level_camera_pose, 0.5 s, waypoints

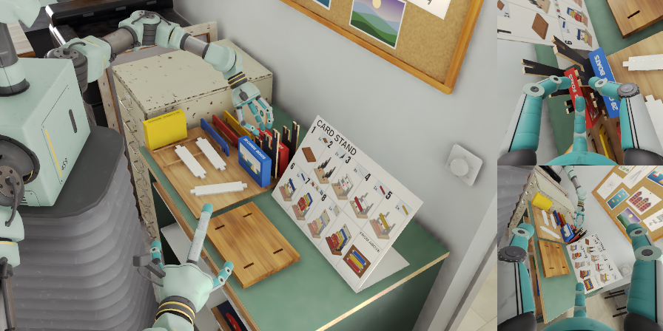R -89 651 550, 11 11 99, 96 -25 -7, 142, tips 0 -82 147, 71 41 147, -71 41 147. L 51 834 1180, 48 75 -45, -78 13 -61, 32, tips 0 24 147, 21 -12 146, -21 -12 146. Base. Camera 1017, 1 64 77, 100 -1 0
R478663388511511599596475493142t500500500i500500500m500500500 L513709545548575455422513439032t500500500i500500500m500500500 B500500500

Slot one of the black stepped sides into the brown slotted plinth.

R478663388510511599596474493142 L516718540548575455422513439032
